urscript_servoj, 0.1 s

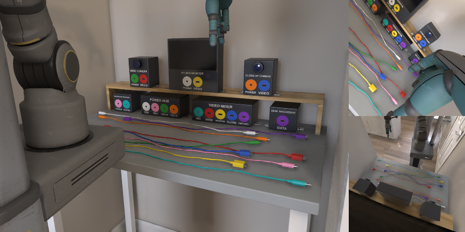R joints -12 -33 -78 103 2 70 -69, 173 -330 343, 0 0 -100, 100 0 0, 61, tips 13 -10 103, 13 88 104, 5 38 70. Torso joints 579. Base. Camera -433 -444 363, 91 32 -28, 32 -95 -3
servoj([-0.2034, -0.5713, -1.3596, 1.7893, 0.0406, 1.2191, -1.2042])
rq_move(62)
set_thumb([0.013, -0.010, 0.103])
set_index([0.013, 0.088, 0.104])
set_middle([0.005, 0.038, 0.070])
set_torso([0.579])
set_base([0.000, 0.000, 0.0000])

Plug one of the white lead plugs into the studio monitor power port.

rq_move(66)
set_index([0.013, 0.089, 0.104])
set_middle([0.006, 0.036, 0.062])
